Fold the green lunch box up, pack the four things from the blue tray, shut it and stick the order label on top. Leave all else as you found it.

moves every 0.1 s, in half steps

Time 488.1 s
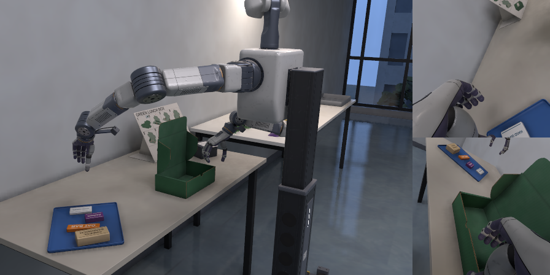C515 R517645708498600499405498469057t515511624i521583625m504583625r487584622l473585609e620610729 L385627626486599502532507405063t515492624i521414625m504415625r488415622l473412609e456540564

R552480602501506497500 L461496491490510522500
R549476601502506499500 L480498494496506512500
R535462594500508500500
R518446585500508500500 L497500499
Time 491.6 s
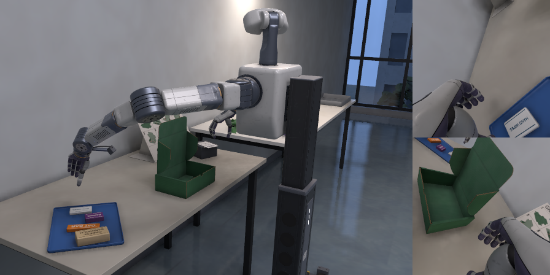C515 R523628750500600500401500483057t515511624i521583625m504583625r487584622l473585609e625603760 L379642624476597499527505404063t515492624i521414625m504415625r488415622l473412609e455556565

L500522500t500503500i500497500m500497500r500496500l500497500
L500546500
L501580502
L499600503498500501500
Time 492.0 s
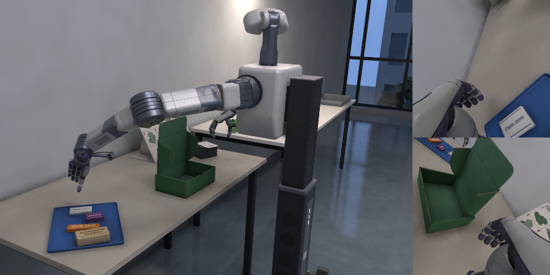C515 R523628750499600500401499483057t515511624i521583625m504583625r487584622l473585609e625603760 L379650624476597499527506404068t515494624i521412625m504412625r488411622l472409609e454561567

L501606502
L500594500
L502574499
R500500500 L502556499
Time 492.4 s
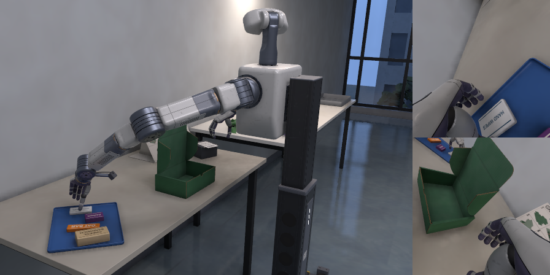C515 R523628750500600500401500483057t515511624i521583625m504583625r487584622l473585609e625603760 L379669625476597498527505404068t515495624i521412625m504412625r488411622l472409609e454575574

L500534500
L500522500
L500514500
hold
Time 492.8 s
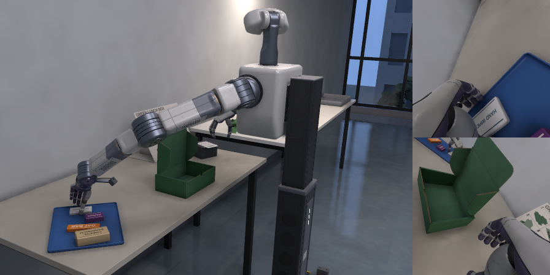C515 R523628751499600500401499483057t515511624i521583625m504583625r487584622l473585609e625603760 L379673625475597499527506404068t515495624i521411625m504412625r488411622l472409609e455579576

hold
Lt500494500i500506500m500505500r500505500l500506501
hold
Li500502500m500505500r500505500l500505500
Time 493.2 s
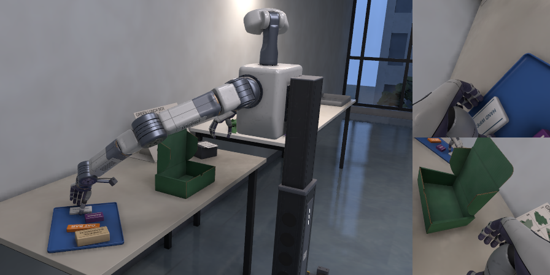C515 R523628751499600500401499483057t515511624i521583625m504583625r487584622l473585609e625603760 L379673625475597499527506404062t515491624i520413625m504415625r488415622l473414610e455579576

Lt500495500m500505500r500505500l500504500
Lm500505500r500505500l500504500
Lt500496500m500505500r500505500l500504500
Lt500496500m500505500r500505500l500504500
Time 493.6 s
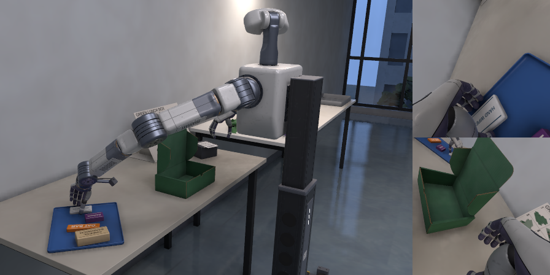C515 R523628750499600500401499483057t515511624i521583625m504583625r487584622l473585609e625603760 L379673625475597499527506404053t515485624i520412625m504422625r488421622l473420609e455579576

Lt500496500m500505500r500505500l500504500
Lt500501500m500499500r500502500l500501500
Lt500496500i501505501m500501500
Lt501490499i501508501m500502500
Lt501486498i501510500m500504499
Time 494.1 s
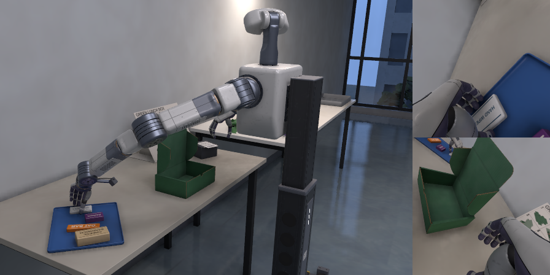C515 R523628751499600500401499483057t515511624i521583625m504583625r487584622l473585609e625603760 L379673625475597499527506404050t515483624i520413625m504422626r488424622l473422609e455579576

Lm500505499
Lt500490498i500511500m500509498r500502500l500502500
Lt499491499m501510498
hold
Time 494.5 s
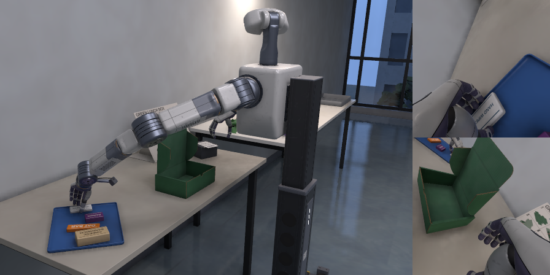C515 R523628751499600500401499483057t515511624i521583625m504583625r487584622l473585609e625603760 L379673626475597500527507404045t516479624i521415625m503423625r488425622l473423609e455579576

Lt500489498m501507499l500501500
hold
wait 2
L500510493
L500506493
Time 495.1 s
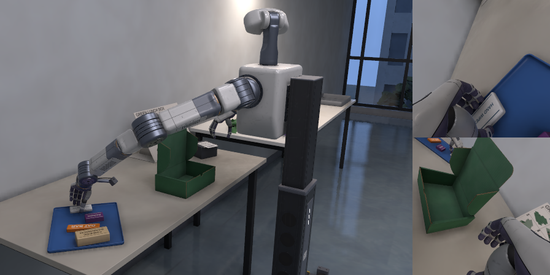C515 R523628751499600500401499483057t515511624i521583625m504583625r487584622l473585609e625603760 L379673626474597499527506404044t516478624i521415625m504422625r488426622l472424609e455579576

L500498493
L500478493
L500454496
L500420500
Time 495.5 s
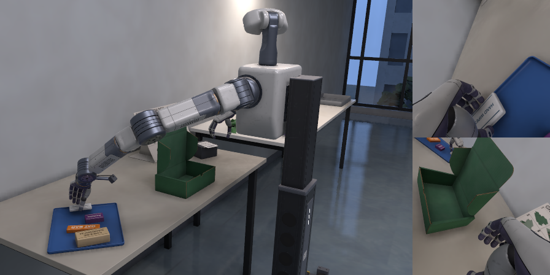C515 R523628750500600500401500483057t515511624i521583625m504583625r487584622l473585609e625603760 L379669624475597498527505404043t516478624i521418626m504423626r488426622l472424609e454575574

L501402502
L500410500
L500434500
L500466500
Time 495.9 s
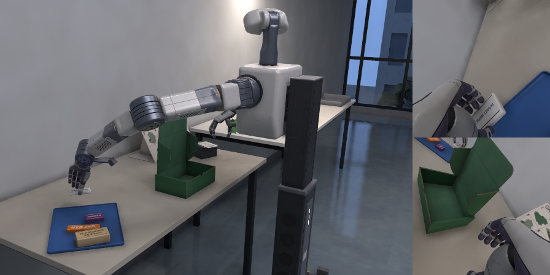C515 R523628751499600500401499483057t515511624i521583625m504583625r487584622l473585609e625603760 L379652625475597498527505404043t516478624i521418626m504423626r488426622l472424609e454562568

hold
hold
hold
L523500507500506500500
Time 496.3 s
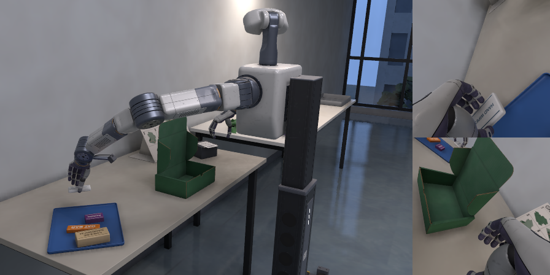C515 R523628750500600500401500483057t515511624i521583625m504583625r487584622l473585609e625603760 L379650625475597498526505404043t516478624i521418626m504423626r488426622l472424609e454561567

L549500514500510500500
L579498521500516500500
L601498526500520500500
L615500529500524500500
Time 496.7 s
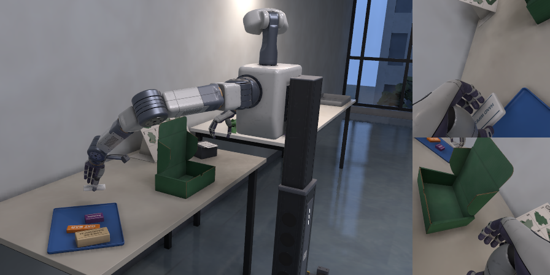C515 R523628750500600500401500483057t515511624i521583625m504583625r487584622l473585609e625603760 L396650629475597501515505401043t516478624i521418626m504423626r488426622l472424609e457557561

L616500531502526499500
L616500531502526499500
L614500532502524499500e519490474
L614500532499524498500e518500477
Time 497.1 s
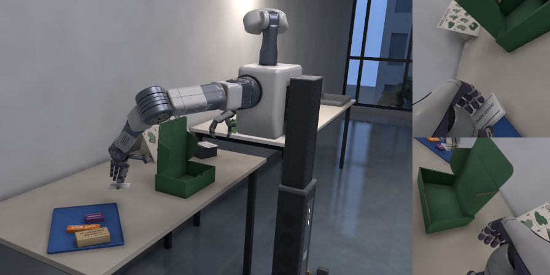C515 R523628750500600500401500483057t515511624i521583625m504583625r487584622l473585609e625603760 L419650636475597506498505400043t516478624i521418626m504423626r488426622l472424609e462554555

L617500533499524498500t502489498e520508476
L616500531500524500500e518512479
L616500531502524499500e517518482
L614498532502526499500e511520491
